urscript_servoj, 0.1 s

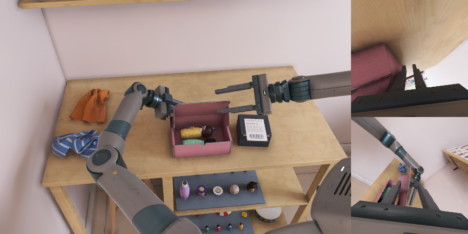R joints 118 28 -121 107 -136 -8 27, 631 105 1047, 22 92 -31, 83 -1 56, 58. L joints 78 39 -76 61 129 -67 -88, 782 185 862, 13 -81 -57, 97 -1 24, 22. Torso joints 561. Base. Camera -142 328 1768, 70 -6 -71, -10 -99 -1
servoj([2.0586, 0.4921, -2.1039, 1.8693, -2.3745, -0.1449, 0.4767]) # right
rq_move(139) # right
servoj([1.3670, 0.6772, -1.3254, 1.0615, 2.2602, -1.1619, -1.5336]) # left
rq_move(211) # left
set_torso([0.561])
set_base([0.000, 0.000, 0.0000])

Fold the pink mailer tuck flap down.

servoj([2.0507, 0.4963, -2.0947, 1.8710, -2.3777, -0.1391, 0.4686]) # right
rq_move(219) # right
set_base([0.000, 0.000, 0.0002])
